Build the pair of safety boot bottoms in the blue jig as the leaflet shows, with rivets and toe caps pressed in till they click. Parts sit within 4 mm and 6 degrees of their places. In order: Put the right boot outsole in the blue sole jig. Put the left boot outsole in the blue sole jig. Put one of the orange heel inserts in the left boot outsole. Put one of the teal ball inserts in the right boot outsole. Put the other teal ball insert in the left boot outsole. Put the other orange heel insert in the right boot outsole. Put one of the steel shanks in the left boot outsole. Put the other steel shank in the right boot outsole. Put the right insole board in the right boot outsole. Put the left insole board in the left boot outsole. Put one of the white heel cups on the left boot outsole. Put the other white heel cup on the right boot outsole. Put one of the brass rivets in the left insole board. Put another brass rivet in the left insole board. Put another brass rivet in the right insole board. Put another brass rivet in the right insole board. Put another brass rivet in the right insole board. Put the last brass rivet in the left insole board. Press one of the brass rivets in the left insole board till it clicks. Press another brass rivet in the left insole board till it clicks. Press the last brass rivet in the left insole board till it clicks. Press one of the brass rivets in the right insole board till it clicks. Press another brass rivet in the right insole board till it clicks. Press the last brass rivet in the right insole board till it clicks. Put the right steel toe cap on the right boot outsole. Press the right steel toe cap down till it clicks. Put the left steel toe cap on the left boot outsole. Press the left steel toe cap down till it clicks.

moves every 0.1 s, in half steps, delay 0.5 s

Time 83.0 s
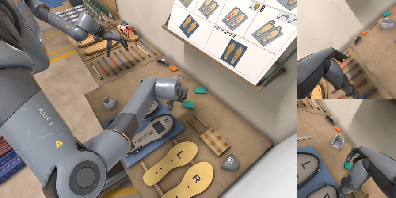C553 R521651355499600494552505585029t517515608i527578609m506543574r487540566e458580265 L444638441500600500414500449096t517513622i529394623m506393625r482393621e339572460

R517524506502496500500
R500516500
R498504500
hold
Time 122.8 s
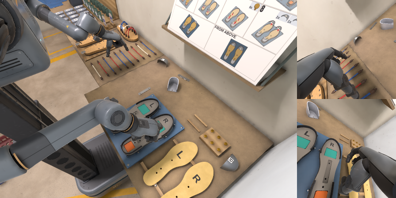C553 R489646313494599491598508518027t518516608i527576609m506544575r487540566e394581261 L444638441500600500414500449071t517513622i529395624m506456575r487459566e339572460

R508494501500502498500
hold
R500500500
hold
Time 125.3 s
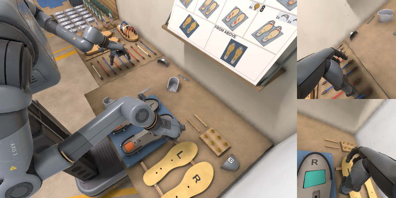C553 R508651316499600500600501494027t518516608i527576609m506544575r487540566e407609270 L445652440500600500414500449066t517510623i529399624m506456575r487459566e341588460

L591494460500506502500
L591498460498506500500
L591502460500506500500
L591506460500506502500
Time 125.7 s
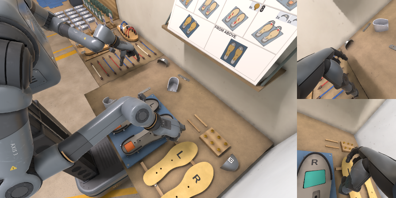C553 R508651316499600500600501494027t518516608i527576609m506544575r487540566e407609270 L463649433498600499412498453062t517507624i528401625m506456575r487459566e358597458

L591512462498506502500e588494466
L589516462498506500500e585488461
L589518462500506500500e582486453
L587522463500506500500e578484446
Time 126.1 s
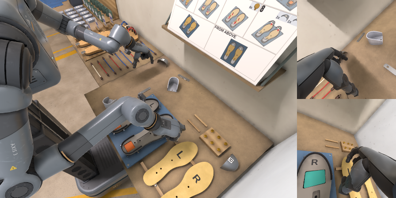C553 R508651316499600500600501494027t518516608i527576609m506544575r487540566e407609270 L483648424496600499410496457061t517506624i528401625m506456575r487459566e380602453

L576530466e566484447
L561536473498502500500
L536534486
L512528497500502498500
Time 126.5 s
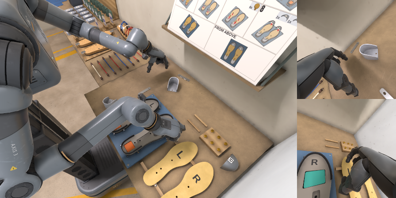C553 R508651316499600500600501494027t518516608i527576609m506544575r487540566e407609270 L503650415494600498408494461061t517506624i528401625m506456575r487459566e400601445

L500518502
hold
hold
hold
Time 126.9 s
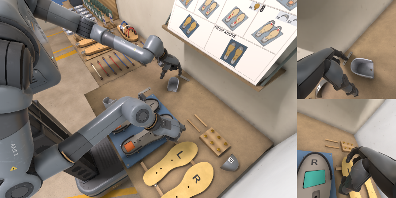C553 R508651316499600500600501494027t518516608i527576609m506544575r487540566e407609270 L520656407493600498407492464061t517506624i528401625m506456575r487459566e416597433

L509502507
L520506516
L531508526
L539512533
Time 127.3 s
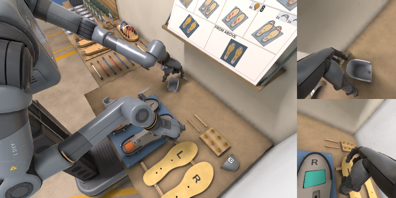C553 R508651316499600500600501494027t518516608i527576609m506544575r487540566e407609270 L521660407493600498407493465061t517506624i528401625m506456575r487459566e417597430

L537514530498498498500
L526516521
L511518511
L499518506
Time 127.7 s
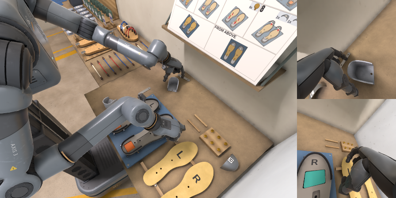C553 R508651316499600500600501494027t518516608i527576609m506544575r487540566e407609270 L523661408493600498407493465061t517506624i528401625m506456575r487459566e418596429

L486512500
L472506499
L466502498
L468500500i500501501
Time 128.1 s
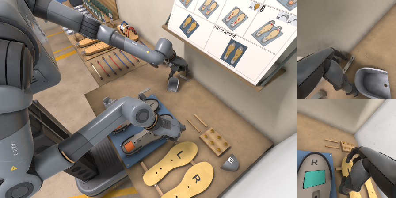C553 R508651316498600500600502494027t518516608i527576609m506544575r487540566e407609270 L531664414494600497407493464061t517506624i528401625m506456575r487459566e424592424

L478488500i500502501
L488476499
L496472498e498492520
L498476500
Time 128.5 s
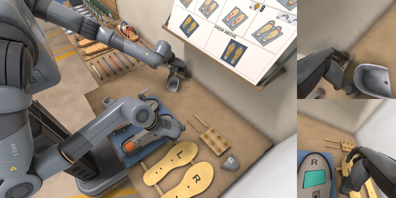C553 R508651316498600500600502494027t518516608i527576609m506544575r487540566e407609270 L529667415494600498407494464062t517506624i528400624m506456575r487459566e422594425

L500484500
hold
L500498500i500499500
hold
